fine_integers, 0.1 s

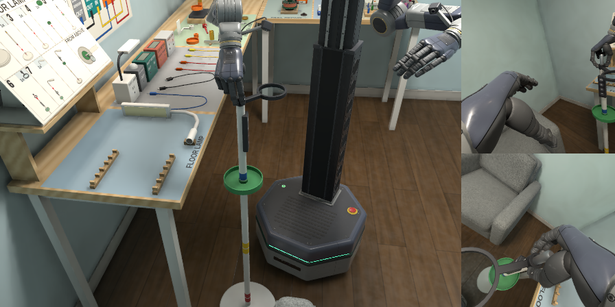R 492 -73 1077, -9 6 -99, 91 42 -6, 21, tips 16 26 124, 24 62 125, 7 63 125, -10 38 59, -22 42 51. L 287 308 1149, 40 -50 -77, -86 9 -50, 96, tips 15 12 123, 21 -106 124, 4 -106 125, -13 -107 122, -28 -104 102. Base. Camera 1308 442 1604, -66 -45 -60, -53 84 -5
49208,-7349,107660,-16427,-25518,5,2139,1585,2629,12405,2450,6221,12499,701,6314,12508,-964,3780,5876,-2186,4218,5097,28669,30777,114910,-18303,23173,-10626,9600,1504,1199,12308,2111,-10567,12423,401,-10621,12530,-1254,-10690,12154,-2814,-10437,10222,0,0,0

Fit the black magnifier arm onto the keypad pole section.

49196,-7390,107402,-16429,-25503,-9,648,1966,5526,11391,2167,4828,11995,596,4895,11884,-976,3780,5895,-2158,4219,5086,28678,30773,114927,-18296,23175,-10615,9600,1501,1198,12309,2112,-10566,12424,401,-10619,12530,-1257,-10690,12154,-2817,-10436,10223,-9,12,-1
